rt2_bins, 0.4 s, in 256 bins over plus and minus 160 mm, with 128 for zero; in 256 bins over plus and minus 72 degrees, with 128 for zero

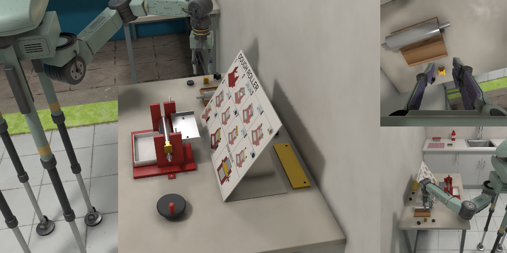R 733 50 107, -1 0 -100, -96 28 1, 41. Base. Camera 532 -1299 889, 8 78 -62, 99 -14 -5

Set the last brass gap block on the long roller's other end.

0 140 159 101 128 128 139 169 128 128 128
